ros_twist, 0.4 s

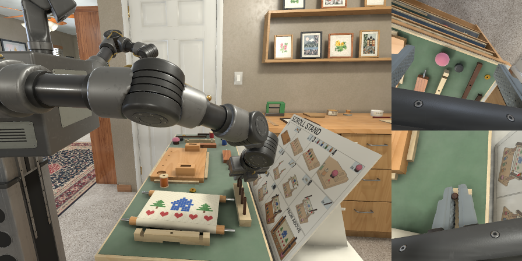R 668 -89 75, -8 70 -71, 99 11 0, 7. L 336 488 243, 0 0 -100, 0 100 0, 110. Base. Camera 490 -741 399, 5 97 -24, 100 -6 -1

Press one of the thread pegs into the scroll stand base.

right_twist: {linear: {x: -0.082, y: 0.110, z: 0.087}, angular: {x: 0.00, y: 0.00, z: 0.00}}
right_gripper: {position: 0.000}
left_twist: {linear: {x: 0.000, y: 0.000, z: 0.000}, angular: {x: 0.00, y: 0.00, z: 0.00}}
left_gripper: {position: 0.110}
cmd_vel: {linear: {x: 0.000, y: 0.000}, angular: {z: 0.000}}
